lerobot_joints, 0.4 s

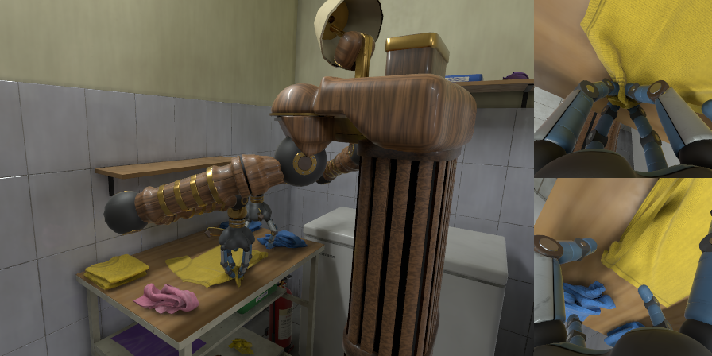R joints 49 70 -100 128 68 -97 78, 503 -146 80, 0 -5 -100, 100 1 0, 100, tips 0 -66 179, 146 0 158, 0 53 179, -142 0 161. L joints 40 73 -110 132 -116 87 82, 431 73 41, -1 0 -100, 98 -22 -1, 8, tips 0 15 179, 16 0 180, 0 -13 181, -15 -1 179. Torso joints 329. Base. Camera -290 898 592, 57 -80 -17, -81 -59 3
{"right_j1.pos": 49.2, "right_j2.pos": 70.2, "right_j3.pos": -100.0, "right_j4.pos": 127.6, "right_j5.pos": 67.6, "right_j6.pos": -97.0, "right_j7.pos": 78.5, "right_grip.pos": 51, "right_thumb_x.pos": 0.0, "right_thumb_y.pos": -66.3, "right_thumb_z.pos": 179.0, "right_index_x.pos": 146.1, "right_index_y.pos": 0.1, "right_index_z.pos": 157.5, "right_middle_x.pos": -0.1, "right_middle_y.pos": 53.3, "right_middle_z.pos": 179.0, "right_ring_x.pos": -142.1, "right_ring_y.pos": 0.1, "right_ring_z.pos": 161.1, "left_j1.pos": 40.4, "left_j2.pos": 73.2, "left_j3.pos": -109.9, "left_j4.pos": 132.0, "left_j5.pos": -115.6, "left_j6.pos": 87.4, "left_j7.pos": 82.4, "left_grip.pos": 4, "left_thumb_x.pos": 0.0, "left_thumb_y.pos": 14.5, "left_thumb_z.pos": 179.0, "left_index_x.pos": 16.5, "left_index_y.pos": -0.2, "left_index_z.pos": 179.7, "left_middle_x.pos": 0.0, "left_middle_y.pos": -13.2, "left_middle_z.pos": 180.5, "left_ring_x.pos": -15.1, "left_ring_y.pos": -0.5, "left_ring_z.pos": 178.7, "t1.pos": 328.6, "forward.pos": 0.0, "left.pos": 0.0, "turn_left.pos": 0.0}

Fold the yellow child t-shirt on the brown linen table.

{"right_j1.pos": 48.7, "right_j2.pos": 69.9, "right_j3.pos": -101.0, "right_j4.pos": 127.1, "right_j5.pos": 66.3, "right_j6.pos": -97.2, "right_j7.pos": 79.1, "right_grip.pos": 33, "right_thumb_x.pos": 0.0, "right_thumb_y.pos": -46.5, "right_thumb_z.pos": 179.0, "right_index_x.pos": 146.1, "right_index_y.pos": 0.1, "right_index_z.pos": 157.6, "right_middle_x.pos": -0.1, "right_middle_y.pos": 34.4, "right_middle_z.pos": 179.1, "right_ring_x.pos": -146.2, "right_ring_y.pos": 0.2, "right_ring_z.pos": 157.1, "left_j1.pos": 40.4, "left_j2.pos": 73.2, "left_j3.pos": -109.8, "left_j4.pos": 132.0, "left_j5.pos": -115.5, "left_j6.pos": 87.4, "left_j7.pos": 82.4, "left_grip.pos": 0, "left_thumb_x.pos": 0.0, "left_thumb_y.pos": 6.3, "left_thumb_z.pos": 174.5, "left_index_x.pos": 3.7, "left_index_y.pos": -0.1, "left_index_z.pos": 172.5, "left_middle_x.pos": 0.2, "left_middle_y.pos": 2.0, "left_middle_z.pos": 172.4, "left_ring_x.pos": -4.3, "left_ring_y.pos": -0.3, "left_ring_z.pos": 172.9, "t1.pos": 328.7, "forward.pos": 0.0, "left.pos": -0.1, "turn_left.pos": 0.0}
